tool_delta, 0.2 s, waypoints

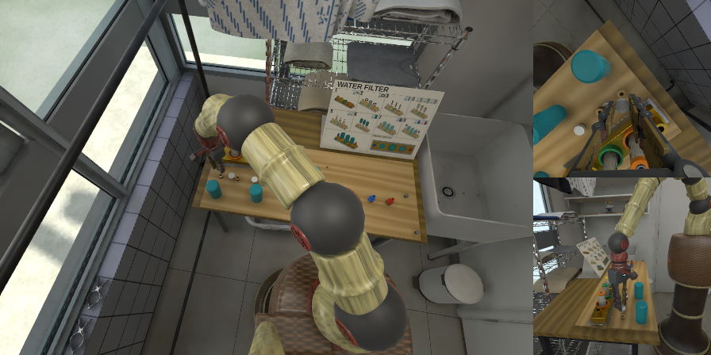R -201 972 529, 0 100 0, -67 0 74, 27. Base. Camera 1069, 0 90 44, 100 0 0

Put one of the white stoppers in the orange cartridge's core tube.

R472501460500500500474 B501501500
